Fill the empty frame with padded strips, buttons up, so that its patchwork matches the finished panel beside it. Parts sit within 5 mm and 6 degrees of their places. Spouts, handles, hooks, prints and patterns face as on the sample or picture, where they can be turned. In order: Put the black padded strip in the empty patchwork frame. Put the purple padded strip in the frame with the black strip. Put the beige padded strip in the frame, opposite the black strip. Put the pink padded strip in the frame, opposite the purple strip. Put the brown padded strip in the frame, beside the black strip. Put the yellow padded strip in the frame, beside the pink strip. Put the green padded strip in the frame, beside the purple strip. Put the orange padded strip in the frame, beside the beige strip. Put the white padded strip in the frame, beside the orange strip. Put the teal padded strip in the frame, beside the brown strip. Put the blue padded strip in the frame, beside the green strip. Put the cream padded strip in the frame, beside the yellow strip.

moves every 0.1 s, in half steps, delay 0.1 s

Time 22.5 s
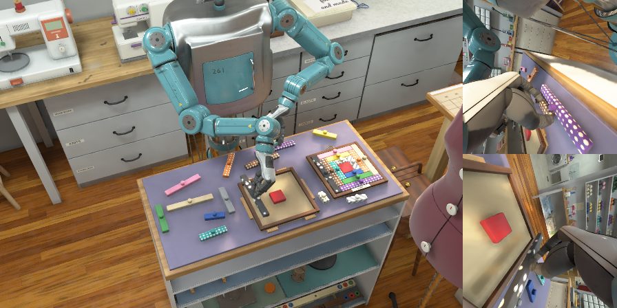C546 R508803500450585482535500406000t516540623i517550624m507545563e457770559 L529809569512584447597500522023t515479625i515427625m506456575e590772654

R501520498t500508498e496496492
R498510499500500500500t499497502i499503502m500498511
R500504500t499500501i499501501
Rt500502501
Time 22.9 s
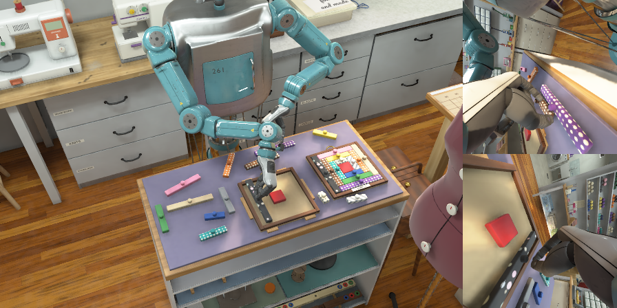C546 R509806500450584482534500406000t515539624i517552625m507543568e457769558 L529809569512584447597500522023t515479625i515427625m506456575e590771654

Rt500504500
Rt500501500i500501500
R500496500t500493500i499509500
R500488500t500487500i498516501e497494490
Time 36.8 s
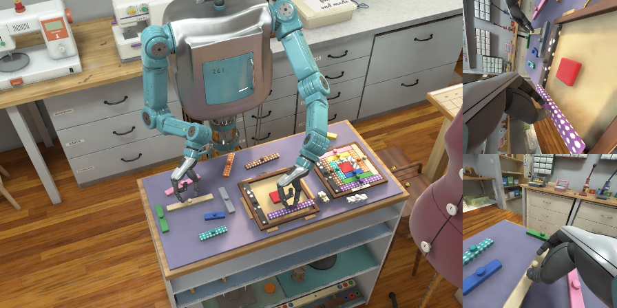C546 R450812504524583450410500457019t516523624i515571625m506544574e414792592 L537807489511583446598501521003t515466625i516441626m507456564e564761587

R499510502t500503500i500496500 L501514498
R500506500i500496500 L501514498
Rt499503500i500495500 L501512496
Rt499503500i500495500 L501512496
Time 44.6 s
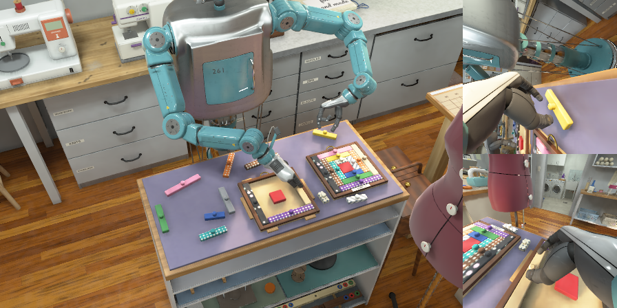C546 R542804515549583526545501411023t515520624i515574625m506543573e439772552 L581809587480585451593500462023t515479625i515427625m507457574e606743663

R446494504490470516500
R439498504490468518500
R439500504488468517500
R439498506486468516500
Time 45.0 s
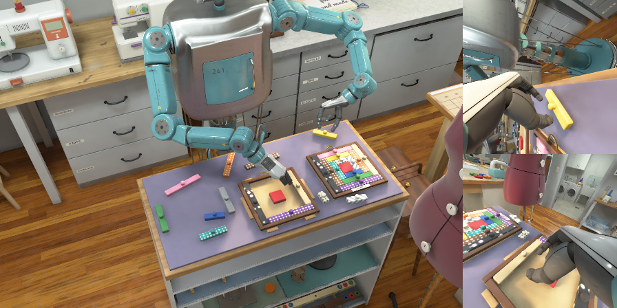C546 R528803516531591527565501424022t515521624i515573625m506543574e429769547 L581809587480585451593500462023t515479625i515427625m507457574e606743664

R439498506486466516500
R440498507484466516500
R440500507483468513500
R438500508483468511500
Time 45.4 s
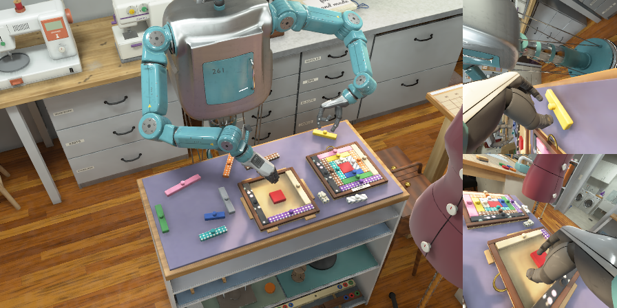C546 R516803517516596522580500440022t515521624i515573625m506543574e419765544 L581809587480585451593500462023t515479625i515427625m507457574e606743664

R438500508483468511500
R438500508481468510500
R437500510481468510500
R437500510482468509500
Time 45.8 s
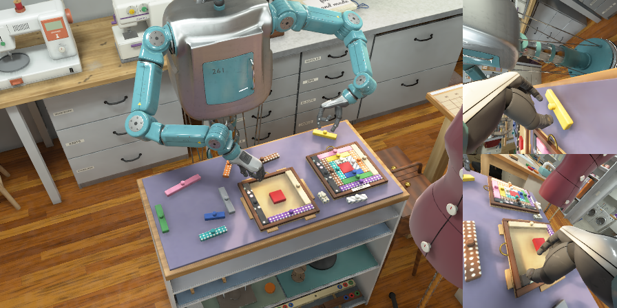C546 R501803519504600509593500463022t515521624i515573625m507543574e407762544 L581809587480585451593500462023t515479625i515427625m507457574e606743664

R435500509481468506500
R435500509479468505500
R435500509479468505500e437472510
R435500509480468503500
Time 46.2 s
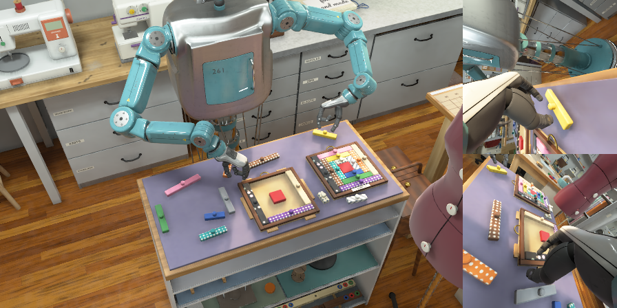C546 R488803520499600496598500483022t515521624i515573625m506543574e394757546 L581809587480585451593500462023t515479625i515427625m507457574e606743664

R435502509480468502500
R433502510481468500500
R433500508479468499500
R433502508479468499500
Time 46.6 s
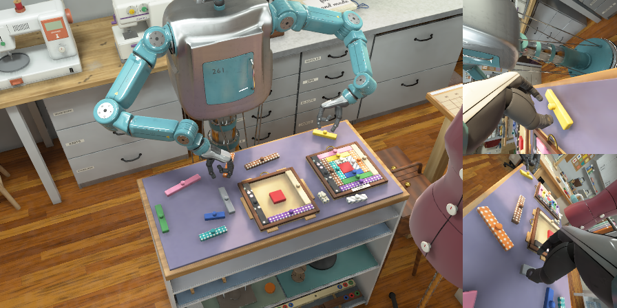C546 R473803522502598479600499509022t515521624i515573625m506543574e381751551 L581809587480585451593500462023t515479625i515427625m507457574e606743664

R433502508480468497500
R432502508480468495500
R430502507479468495500
R429504509479468493500
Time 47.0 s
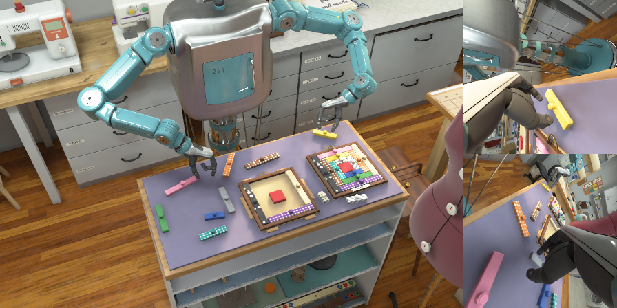C546 R460803523511594467596499529022t515521624i515573625m506543574e368742559 L581809587480585451593500462023t515479625i515427625m507457574e606743664

R432504508481466493500
R434504506482468491500
R439508504484472490500
R454520503487478493500
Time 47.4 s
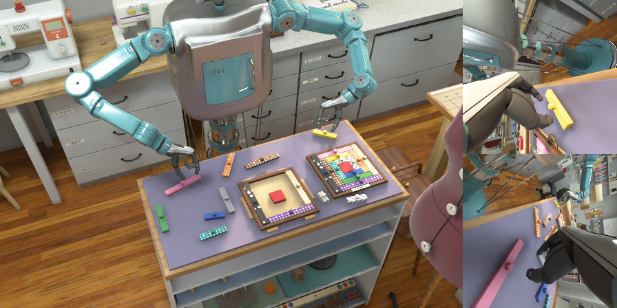C546 R447804524524588459587499550022t515521624i515573625m507543574e360733567 L581809587480585451593500462023t515479625i515427625m507457574e606743664

R472532501491486495500
R487530502
R497522501498498499500
R500510500
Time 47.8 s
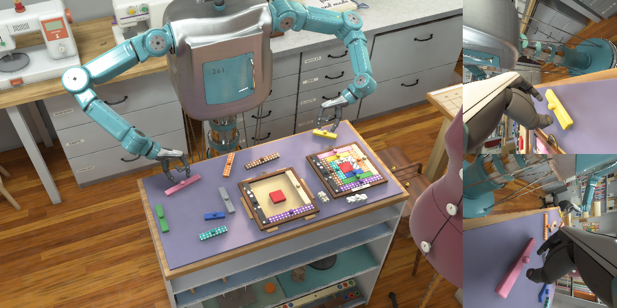C546 R441809525531585457582499557022t515521624i515573625m507543574e359734568 L581809587480585451593500462023t515479625i515427625m507457574e606743664

hold
R500500500
hold
Rt500502500i500497500
R502508501t500504500i500495500
R502514501502498501500i500495500
